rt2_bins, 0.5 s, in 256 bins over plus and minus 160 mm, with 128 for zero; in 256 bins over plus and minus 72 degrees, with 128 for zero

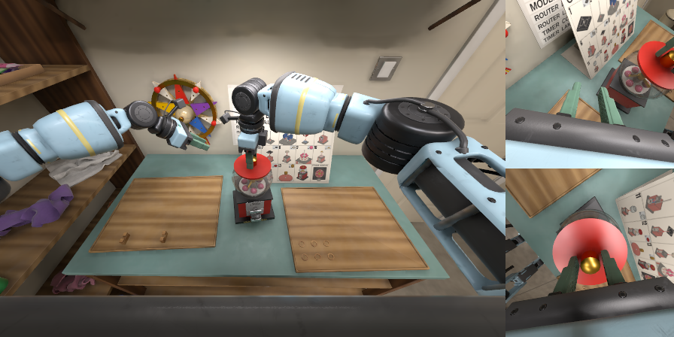R 537 3 260, 1 -1 -100, 97 -24 1, 38. L 621 178 265, 36 -61 -70, -87 -50 -1, 30. Base. Head 0 44. Camera 121 0 627, 72 0 -70, 0 -100 0

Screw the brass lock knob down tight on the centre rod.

0 128 127 128 127 129 225 167 128 128 128 128 128 128 185 128 128 128 128 128
